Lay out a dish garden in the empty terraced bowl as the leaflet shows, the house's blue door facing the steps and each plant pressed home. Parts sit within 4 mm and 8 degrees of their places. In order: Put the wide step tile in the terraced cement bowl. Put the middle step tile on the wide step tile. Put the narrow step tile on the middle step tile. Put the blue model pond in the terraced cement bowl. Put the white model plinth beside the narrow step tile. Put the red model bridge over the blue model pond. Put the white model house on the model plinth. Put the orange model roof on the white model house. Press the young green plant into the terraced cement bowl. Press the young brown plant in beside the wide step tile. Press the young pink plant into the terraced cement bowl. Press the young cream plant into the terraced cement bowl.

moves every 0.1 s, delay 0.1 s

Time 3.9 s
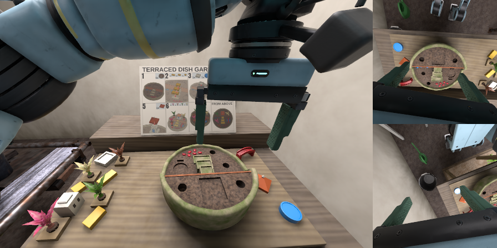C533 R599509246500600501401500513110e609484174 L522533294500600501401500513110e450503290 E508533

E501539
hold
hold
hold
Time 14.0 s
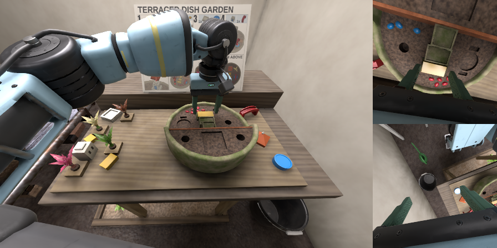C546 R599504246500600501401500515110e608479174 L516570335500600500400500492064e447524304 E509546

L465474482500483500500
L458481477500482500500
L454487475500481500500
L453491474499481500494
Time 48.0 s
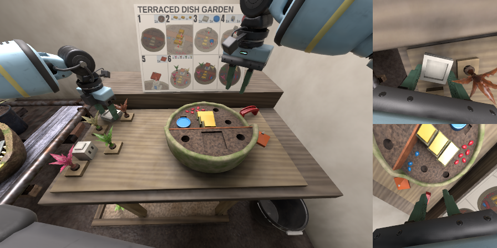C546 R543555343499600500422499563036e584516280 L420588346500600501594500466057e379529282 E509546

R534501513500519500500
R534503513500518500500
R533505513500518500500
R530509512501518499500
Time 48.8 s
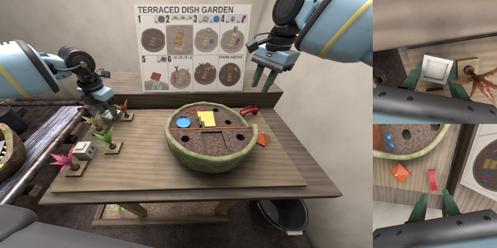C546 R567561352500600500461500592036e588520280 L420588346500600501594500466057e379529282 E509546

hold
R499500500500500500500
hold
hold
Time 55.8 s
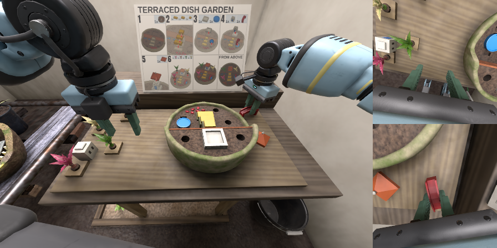C546 R566585351500600501468500595021e595530279 L456562301501600500600499504054e380519280 E509546

L447510502
L449512502e468520465
L452514501e473518465
L460515501500500501500e479516470
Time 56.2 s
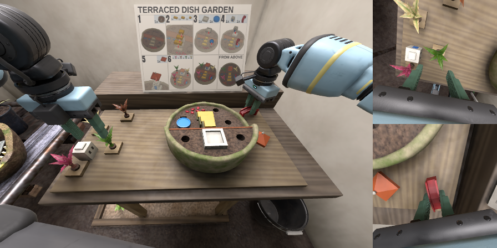C546 R566585351500600501468500595021e595530279 L436566302501600500600499504054e368526268 E509546

L470515501
L482513501
L492511500
L498506500
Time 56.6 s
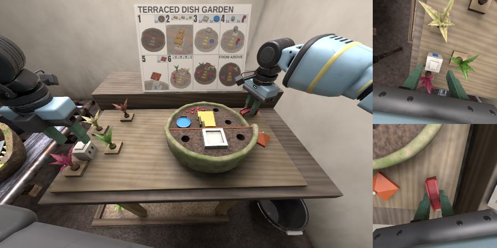C546 R566585351500600501468500595021e595530279 L422573302500600500600500504054e361532257 E509546

hold
hold
hold
R500493500
R500485499500499500500
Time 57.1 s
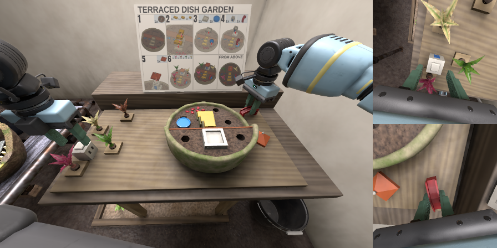C546 R566585351500600500468500595021e595530279 L421574302500600500600500504054e361533257 E509546

R498473499500496500500
R495465498499493500500
R486464495499489500500
R477469492499484500500
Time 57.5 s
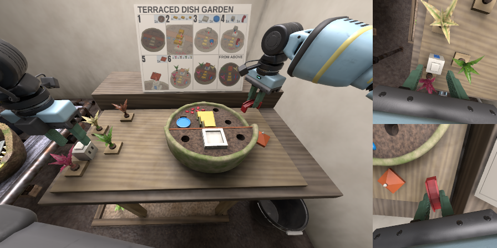C546 R565574350500600500463500593021e594525279 L421574302500600500600500504054e361533257 E509546

R471475489500482500500
R467479488500482500500e490486500
R465484487499483500500e487487501
R463487487499483500500
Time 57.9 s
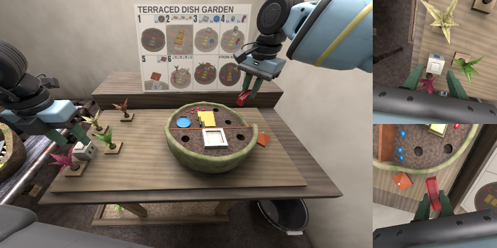C546 R551562345500600500438500578021e588518279 L421574302500600500600500504054e361533257 E509546

R462490486500482501500
R462492486500482501500
R462494486500482500500
R462496486499482500500
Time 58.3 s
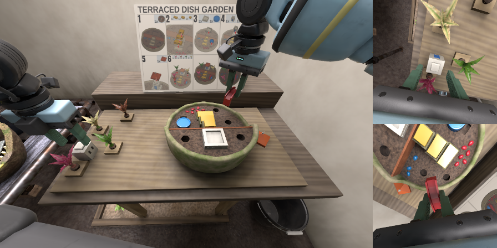C546 R537558340499600500421499562021e584517280 L421574302500600500600500504054e361533257 E509546

R461498486499483501500e480496504
R461501486500483501500
R462504486500482500500
R462507487500482500500
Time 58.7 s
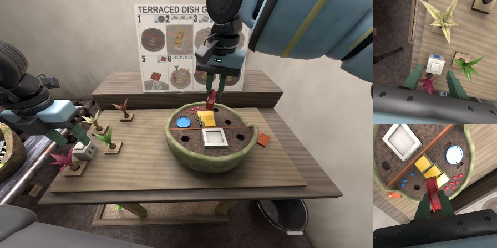C546 R520557334499600500408499539021e576515282 L421574302500600500600500504054e361533257 E509546

R463511487500483501500
R466515488500483501500
R473520490500484501500e485507504
R481522493500487501500
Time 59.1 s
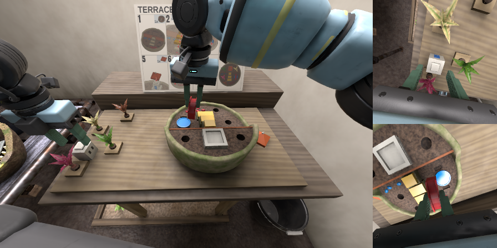C546 R504561328498600500401498513021e567518284 L421574302500600500600500504054e361533257 E509546

R490518496500491500500
R497512499500494500500
R499505500
hold
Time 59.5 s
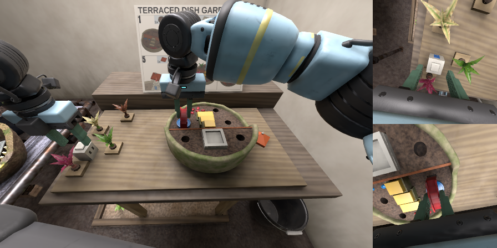C546 R499570326498600499400498497021e564522285 L421574302500600500600500504054e361533257 E509546

R500500500
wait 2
R501503500
R501506499
R500506499
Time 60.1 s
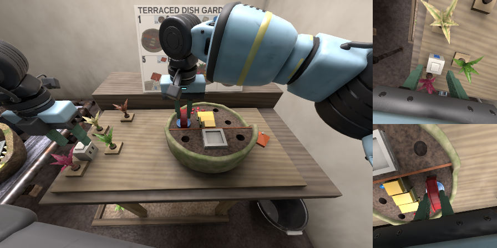C546 R499571326498600499400498497021e565523285 L421574302500600500600500504054e361533257 E509546

R500506500
R500506500
R500506500
R500506500
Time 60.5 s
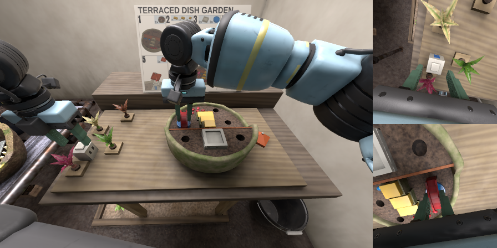C546 R499573326498600499400498497021e565524286 L421574302500600500600500504054e361533257 E509546

R500505500
R500503500
R500503500499500500500
hold
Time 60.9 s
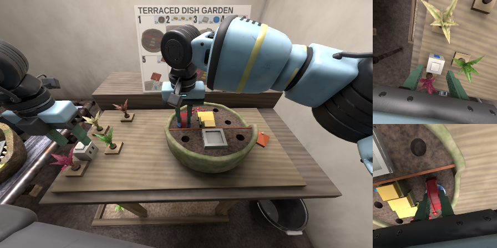C546 R499574326498600500400498497021e565525286 L421574302500600500600500504054e361533257 E509546

hold
R500502500499500499510
R500502500499500499509
R500501500499500500500
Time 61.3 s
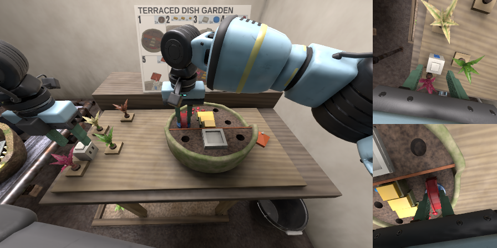C546 R499575326498600499400498497031e564525286 L421574302500600500600500504054e361533257 E509546

R500499500 L500501500
R500492500 L500505500
R501485499 L499511501
R504478498500502500500 L499518501500501500500
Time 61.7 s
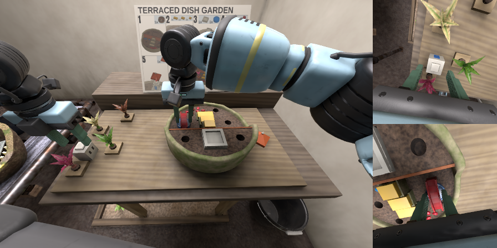C546 R499573326498600499400498497030e564524286 L421575302500600500600500504054e361533257 E509546

R510474497500504500500 L500523500
R524476491500507500500e525484493 L500519500
R537480485500509500500e539486491 L500512500
R546484481500510500500e547489488 L501505500
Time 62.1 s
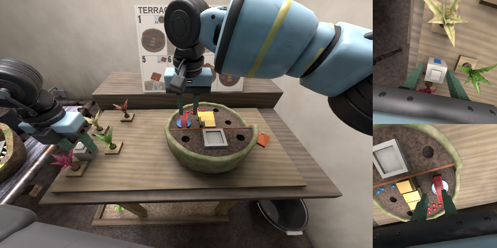C546 R504563324498600499400498503030e570519284 L421583302500600500600500503054e360535257 E509546

R548487480500511499500 L501502500500500500477
R549491480500511499500
R549493480500511500538
R550494479499511500500e546498476
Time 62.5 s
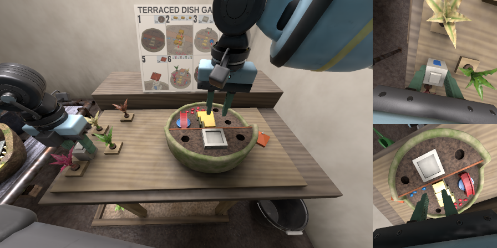C546 R527557314499600500402499521030e596515275 L421585302500600500600500503040e360536257 E509546

R550495479499511499500
R549496479499511499500
R549497480500512500500
R550498479500512500500
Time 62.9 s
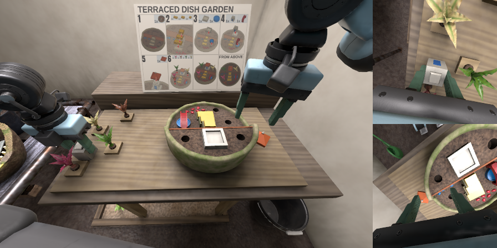C546 R546555306499600500406499535068e610515267 L421584302500600500600500503039e360536256 E509546

R550499479499511499500e536505464
R549500480499511499500e532505463
R549502480500511500500e530510462
R548505480500510500500e528513461
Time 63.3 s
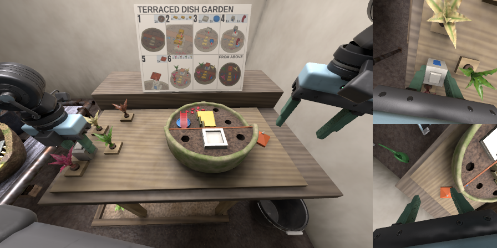C546 R568554297499600500414500551068e626518251 L421584302500600500600500503039e360536256 E509546

R545507481500510499500e523512463
R537509484500509499500
R529511488500507500500
R518511493499505500500
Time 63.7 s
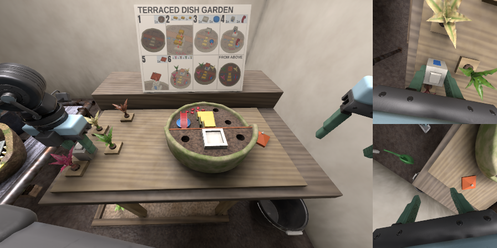C546 R587557289500600501422499563068e637524235 L421585302500600500600500503039e360536257 E509546

R508509497
R502505499500501499500
hold
hold
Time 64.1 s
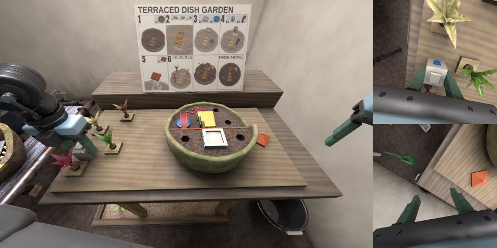C546 R592561287500600500426500567068e639527230 L421585302500600500600500503039e360536257 E509546

hold
L500493501
L499486503
L496484511
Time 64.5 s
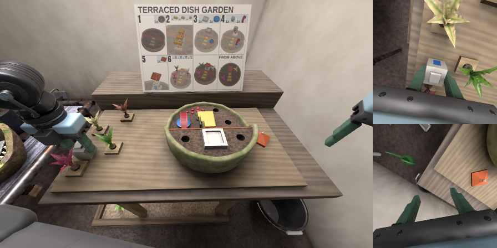C546 R592561287500600500426500567068e639527231 L421583302500600500600500503039e360535257 E509546

L493483517
L495480516
L499477510
L507474504
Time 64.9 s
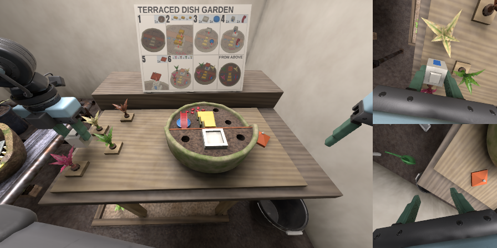C546 R592561287500600500426500567068e639527231 L419574308500600500600500503039e362533259 E509546

L514472500e509485512
L525470498e514480518
L535470497e519478523
L543474497e524477527
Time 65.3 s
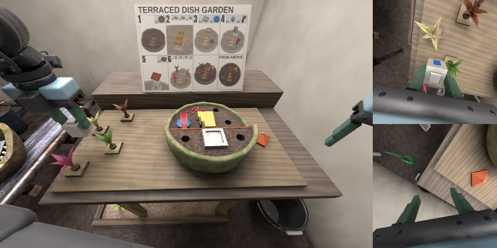C546 R592561287500600500426500567068e639527231 L427562308500600500600500503039e366527265 E509546

L548478496e529477529
L551482496e533477529
L552486496e535478527
L553489496e538480526
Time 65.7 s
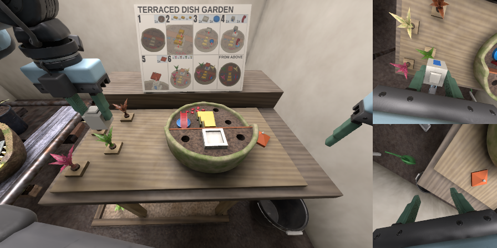C546 R592561287500600500426500567068e639527231 L451552307500600500600500503039e382514280 E509546

L553491495e541481524
L553493495500499499500e542483521
L553495495e545485519
L554497495e547487517
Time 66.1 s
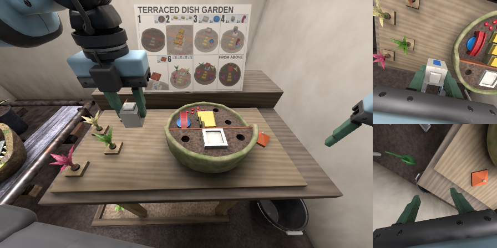C546 R592561287500600500426500567068e639527231 L471549305500600500600500504039e396508288 E509546

L554499495e549489515
L554501495e549491512
L553503496
L552506496
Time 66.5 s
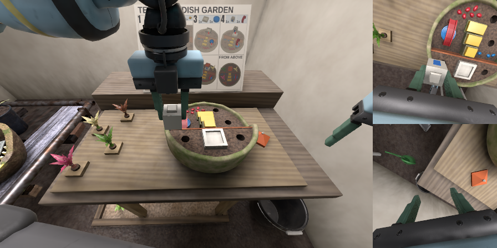C546 R592561287500600500426500567068e639527231 L495549303500600500600500504039e417503295 E509546

L549508496
L541511496
L531513497
L518512499
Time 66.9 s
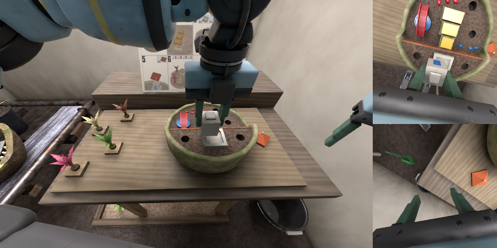C546 R592561287500600500426500567068e639527231 L515553302500600500600500504039e437503297 E509546

L508509500
L502505500
hold
hold
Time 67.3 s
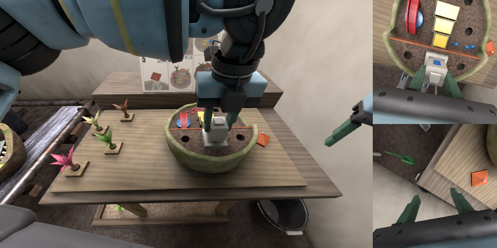C546 R592561287500600500426500567068e639527231 L518556302500600500600500504039e442505298 E509546

hold
L500501501
L500502501
L500504501501500500500
L500505500
L500505500
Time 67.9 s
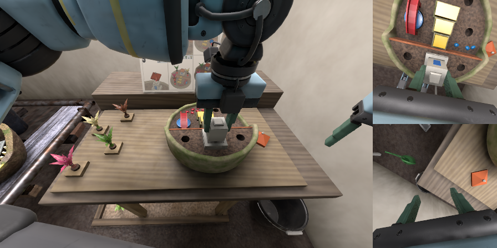C546 R592561287500600500426500567068e639527231 L518557302500600501600500504039e442506298 E509546

L500505500
L500505500
L500504500
L500502500
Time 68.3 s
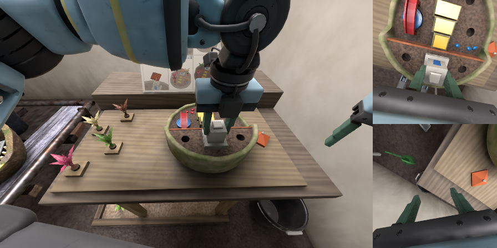C546 R592561287500600500426500567068e639527231 L518560302500600501600500504039e442507299 E509546

hold
hold
L500501500500500500510
L500501500500500500509
hold
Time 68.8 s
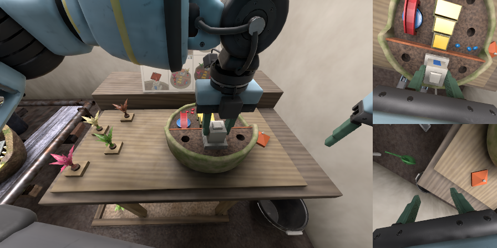C546 R592561287500600500426500567068e639527231 L518560302500600501600500504048e442507299 E509546

R499500501 L500498500
R496501506 L500492500
R490502513 L499485500
R481505523 L497480500500503499500
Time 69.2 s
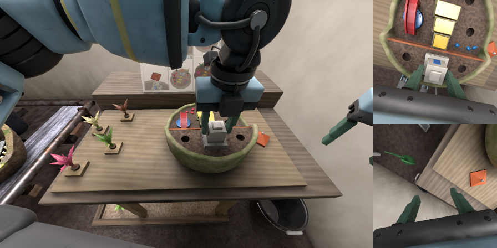C546 R591561289500600500426500567068e638527232 L518558302500600501600500504048e442506299 E509546

R473508532 L492477501499507498500
R469510538e478492539 L483482503499512496500
R468512540 L475490504499515495500
R468515539 L471496504499517495500e464506501
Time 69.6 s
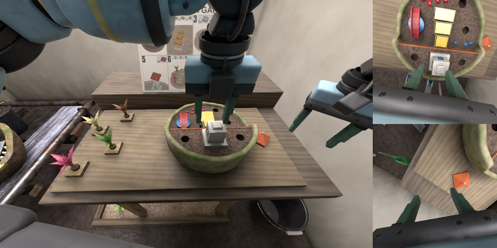C546 R579565303500600499426501567068e631524246 L513550303505600500599495491048e437504298 E509546

R471520536 L470499504499518495500
R478521529 L470501503499517495500
R484521521 L471501503500517494500
R491518511 L471502504500517494500
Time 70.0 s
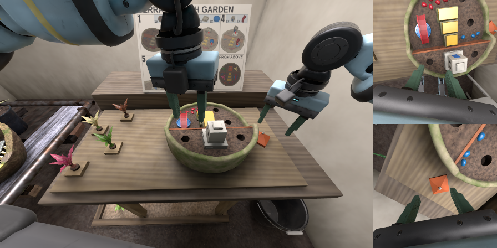C546 R568573317500600499426501567068e620525261 L500549304512599497593488465048e421508298 E509546

R497512504 L471503504500517494500
R500506501 L471503504501517494500
L470503503502517494482
L470505503502516494500
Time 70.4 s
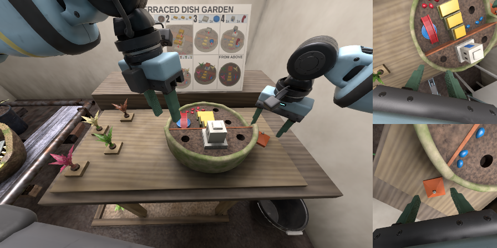C546 R566578319500600500426500567068e618528264 L487551305520598494579480442048e405516296 E509546

L471505504502516494500
L471505504502517494500e470514486
L470505504502517494500
L471505503503516493500
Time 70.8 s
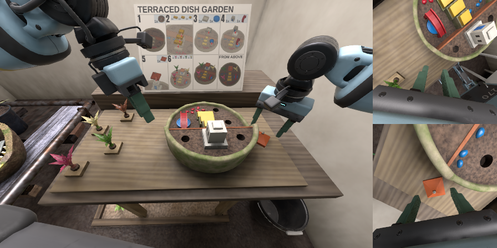C546 R566578319500600500426500567068e618528264 L474553307527596492560476424030e391523291 E509546

L471506503503516493500
L471507504503516493500
L471507504504516493500
L471507503505516493500
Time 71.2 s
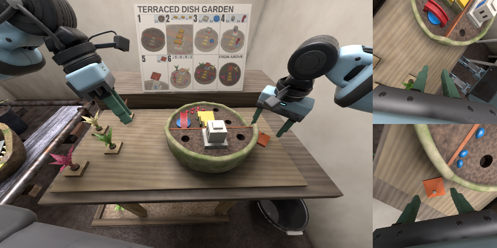C546 R566578319500600500426500567068e618528264 L461555308535593489537475411030e380530283 E509546

L471507503505516493500
L471508503505516493500e481507478
L472508504505516493500
L472509503505515492500
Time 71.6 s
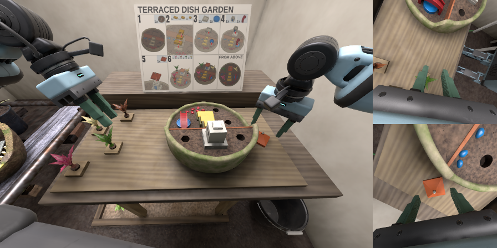C546 R566578319500600500426500567068e618528264 L449559309542590487512480403030e370536274 E509546

L472510503506515492500
L472511503507515492500
L473512503506515492500
L475514502506514492500
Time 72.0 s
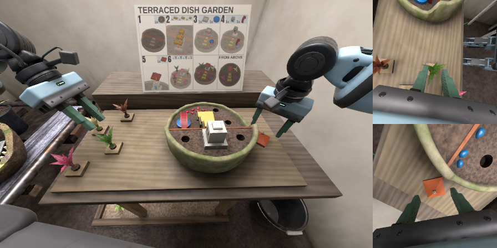C546 R566578319500600500426500567068e618528264 L437563311549586484487489401030e364539264 E509546

L479515501506513493500
L488513500505510495500
L497510499504506497500
R500500500 L500506500502503499500
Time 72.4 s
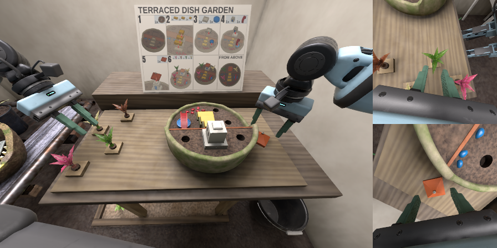C546 R566578319500600500426500567068e618528264 L430569311554582482470499405030e361541258 E509546

L500502500
hold
hold
R501506500
R501514500
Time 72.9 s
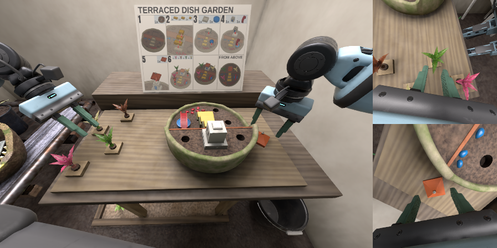C546 R566578319500600500426500567068e618528264 L429570311554582482468500405030e360542257 E509546

R501523500
R501527500e503511499
R501522500e502506499
R501514500
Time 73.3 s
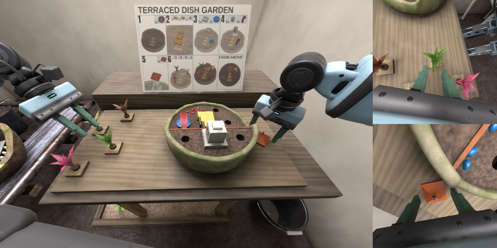C546 R566587319500600500426500567068e619532264 L429570311554582482468500405030e360542257 E509546

R500507500
hold
R500501500501500501500
R500500500501500501477
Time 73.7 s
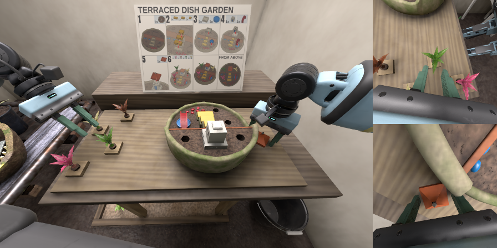C546 R567591319500600500426500567068e619533264 L430570311554582482468500405030e360542257 E509546

hold
hold
hold
hold
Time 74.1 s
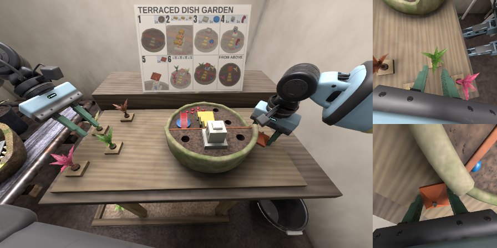C546 R567591319499600501426499567053e619533263 L430570311554582482468500405030e360542257 E509546

hold
R500494500500500500490
R500485500
R500471500
R500461500
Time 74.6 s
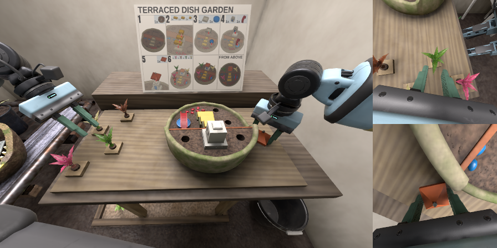C546 R567588319499600501426499567053e619532263 L430570311554582482468500405030e360542257 E509546

R500456500
R498456499499498499500e494478500
R489460496499492499500e491478502
R479465492499487500500
